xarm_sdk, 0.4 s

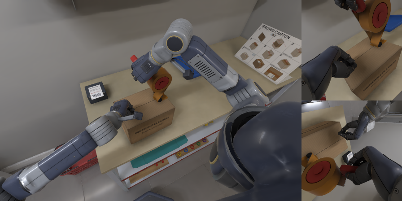R 501 -231 375, 67 -27 -69, -7 90 -42, 16, tips 15 25 124, 22 56 125, 3 56 125, -13 57 122, -29 55 110. L 449 -133 226, 8 -39 -92, -93 30 -20, 0, tips 14 -49 121, 23 -52 125, 4 -50 124, -12 -51 122, -28 -53 110. Base. Head -29 51. Camera 100 -38 752, 56 -30 -77, -48 -88 0
right.set_servo_cartesian([500.6, -231.1, 374.7, -148.5, 35.7, -155.9])
right.set_gripper_position(140)
right.move_thumb(14.7, 25.4, 124.4)
right.move_index(21.8, 56.1, 125.1)
right.move_middle(3.4, 56.3, 125.0)
right.move_ring(-12.8, 56.8, 121.9)
right.move_little(-28.6, 55.5, 109.9)
left.set_servo_cartesian([448.8, -133.0, 226.0, -167.5, -19.6, -112.0])
left.set_gripper_position(0)
left.move_thumb(14.5, -49.2, 121.3)
left.move_index(22.9, -51.6, 125.4)
left.move_middle(4.5, -50.5, 124.4)
left.move_ring(-12.4, -50.9, 121.9)
left.move_little(-27.7, -52.9, 109.6)
base.move(0.0, 0.0, 0.0)
head.move(-28.6, 50.5)

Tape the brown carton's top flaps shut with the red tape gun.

right.set_servo_cartesian([501.5, -231.4, 370.1, -149.8, 36.0, -156.7])
right.set_gripper_position(9)
right.move_thumb(22.3, 65.3, 107.3)
right.move_index(19.8, 38.4, 117.0)
right.move_middle(4.9, 45.9, 119.8)
right.move_ring(-11.8, 50.9, 120.0)
right.move_little(-22.8, 49.8, 107.0)
left.set_servo_cartesian([450.1, -131.4, 226.2, -167.5, -19.6, -112.0])
left.set_gripper_position(3)
left.move_thumb(14.0, -43.9, 121.9)
left.move_index(22.2, -49.9, 125.5)
left.move_middle(3.4, -51.1, 125.5)
left.move_ring(-12.4, -50.6, 121.9)
left.move_little(-27.7, -53.3, 109.6)
base.move(0.0, 0.1, 0.0)
